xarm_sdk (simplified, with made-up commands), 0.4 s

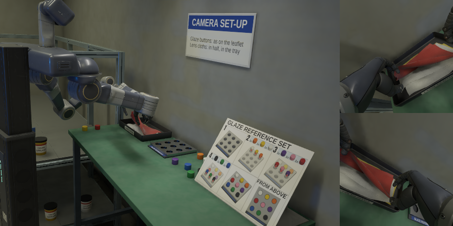R 585 41 96, 12 5 -99, 96 -27 11, 31, tips 15 24 124, 24 70 125, 6 70 125, -10 41 66, -21 39 59. L 642 235 98, 9 -10 -99, -96 27 -11, 31, tips 15 -24 124, 24 -70 125, 6 -70 125, -10 -41 66, -21 -39 60. Base. Camera -531 -1308 627, 68 69 -26, 72 -69 6
right.set_servo_cartesian([585.4, 40.6, 96.1, 173.9, -4.9, 74.8])
right.set_gripper_position(276)
right.move_thumb(15.0, 23.5, 124.0)
right.move_index(23.8, 69.6, 125.3)
right.move_middle(6.5, 69.8, 125.3)
right.move_ring(-9.7, 40.7, 65.6)
right.move_little(-21.4, 39.2, 59.4)
left.set_servo_cartesian([641.9, 234.5, 97.9, -173.6, -4.3, -106.2])
left.set_gripper_position(279)
left.move_thumb(15.1, -23.6, 124.5)
left.move_index(24.2, -70.1, 124.8)
left.move_middle(6.4, -70.1, 125.2)
left.move_ring(-9.8, -40.5, 65.8)
left.move_little(-21.4, -39.3, 59.7)
base.move(0.0, 0.0, 0.0)

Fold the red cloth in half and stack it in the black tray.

right.set_servo_cartesian([583.6, 40.8, 118.6, 174.8, -4.4, 74.8])
right.set_gripper_position(279)
right.move_thumb(15.2, 23.8, 124.0)
right.move_index(23.5, 69.0, 125.1)
right.move_middle(6.4, 69.0, 125.2)
right.move_ring(-9.8, 40.8, 65.3)
right.move_little(-20.8, 39.6, 58.6)
left.set_servo_cartesian([639.7, 235.8, 119.2, -174.6, -4.1, -106.1])
left.set_gripper_position(283)
left.move_thumb(14.8, -23.1, 124.5)
left.move_index(24.2, -70.3, 124.8)
left.move_middle(6.3, -70.5, 125.1)
left.move_ring(-9.8, -40.6, 65.5)
left.move_little(-21.2, -39.3, 59.7)
base.move(0.0, -0.1, 0.0)
